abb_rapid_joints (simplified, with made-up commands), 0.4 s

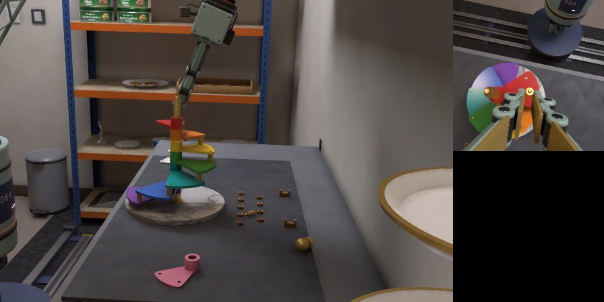R joints 10 31 90 -5 80 -12, 696 -147 1062, -36 -2 -93, -6 100 0, 12. Torso joints 19. Base. Camera 853 -1413 1293, -3 96 -28, 100 4 3
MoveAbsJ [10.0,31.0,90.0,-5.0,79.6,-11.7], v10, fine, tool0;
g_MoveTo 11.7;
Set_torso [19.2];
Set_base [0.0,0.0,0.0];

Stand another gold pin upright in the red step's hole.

MoveAbsJ [8.7,32.8,90.9,-9.8,84.4,-17.0], v100, fine, tool0;
g_MoveTo 0.0;
Set_base [0.0,-0.1,0.0];
